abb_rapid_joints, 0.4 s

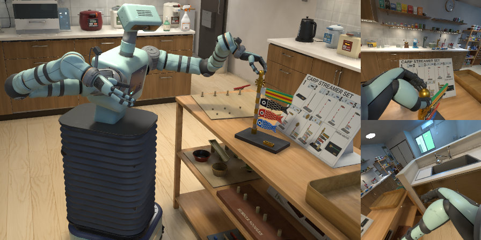R joints -65 53 100 131 128 -56 99, 296 -478 343, 72 57 -39, 53 -82 -21, 81, tips 13 -10 103, 18 89 104, 3 90 105. L joints 85 36 -28 94 66 -112 142, 672 77 314, 49 -57 -66, -76 -66 0, 21, tips 13 -22 105, 20 -54 105, 5 -57 106. Torso joints 166. Base. Camera 748 -1523 732, -24 89 -39, 96 27 3
T_ROB_R: MoveAbsJ [-65.1,52.5,100.4,130.7,128.0,-56.3,99.0], vmax, fine, tool0;
T_ROB_R: g_MoveTo 80.6;
T_ROB_R: Set_thumb [12.6,-10.3,103.3];
T_ROB_R: Set_index [17.8,89.0,104.3];
T_ROB_R: Set_middle [3.4,89.6,105.3];
T_ROB_L: MoveAbsJ [85.2,36.1,-28.5,94.4,66.5,-111.9,142.2], vmax, fine, tool0;
T_ROB_L: g_MoveTo 20.9;
T_ROB_L: Set_thumb [12.5,-22.2,104.5];
T_ROB_L: Set_index [19.8,-54.4,105.2];
T_ROB_L: Set_middle [4.9,-56.9,106.2];
Set_torso [166.1];
Set_base [0.0,0.0,0.0];

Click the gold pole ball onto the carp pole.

T_ROB_R: MoveAbsJ [-65.1,52.5,100.4,130.7,128.0,-56.2,99.0], vmax, fine, tool0;
T_ROB_L: g_MoveTo 35.2;
T_ROB_L: Set_thumb [12.5,-14.6,104.5];
T_ROB_L: Set_index [19.8,-62.8,105.3];
T_ROB_L: Set_middle [4.9,-65.1,105.2];
Set_base [0.1,-0.1,0.0];
